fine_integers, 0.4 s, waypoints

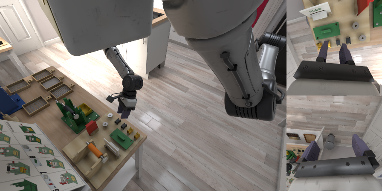R 575 -235 314, 3 7 -100, 52 -85 -4, 94. L 61 13 138, -45 -13 -88, 7 98 -19, 34. Base. Camera -111 -393 721, 41 56 -72, 82 -57 3
57523,-23469,31421,-29669,-8340,-697,9400,6130,1317,13806,-1580,-26698,2267,3399,0,0,0

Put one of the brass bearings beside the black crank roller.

57511,-23483,31421,-29662,-8344,-692,9400,8989,-1816,10033,2180,-26497,1338,3399,-1,6,-1
